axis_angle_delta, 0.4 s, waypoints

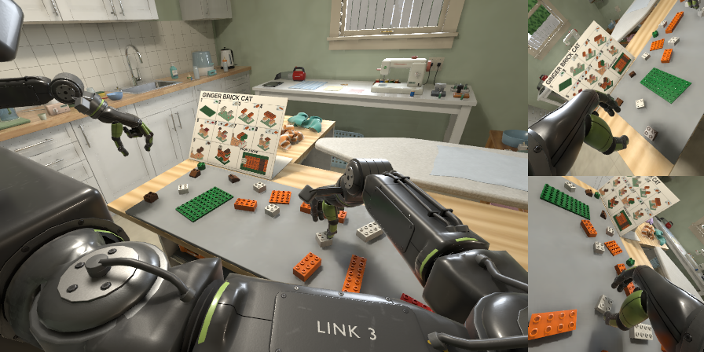R 467 -268 68, 2 2 -100, 71 70 3, 47, tips 15 16 124, 24 77 126, 7 78 125, -10 40 66, -21 39 59. L 400 312 189, 0 0 -100, -91 42 0, 47, tips 15 -16 124, 24 -77 125, 6 -77 125, -10 -40 66, -21 -39 60. Base. Camera -1 -407 490, 72 47 -51, 51 -86 -6

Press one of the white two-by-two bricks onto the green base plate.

right position: 0.2 -0.1 -0.6; rotation: -0.98 -0.04 -0.22 0.2; gripper: 4.5; thumb: 0.0 0.1 0.0; index: 0.0 0.0 0.0; middle: 0.0 -0.1 0.0; ring: 0.0 0.0 0.0; little: 0.0 0.0 0.0
left position: 7.3 -7.7 -12.8; rotation: -0.04 -0.05 -1.00 21.2; gripper: 4.5; thumb: 0.0 -0.1 0.0; index: 0.0 0.1 0.0; middle: 0.0 0.1 0.0; ring: 0.1 0.0 0.0; little: 0.0 0.0 -0.1
base: 0.0 0.0 0.0
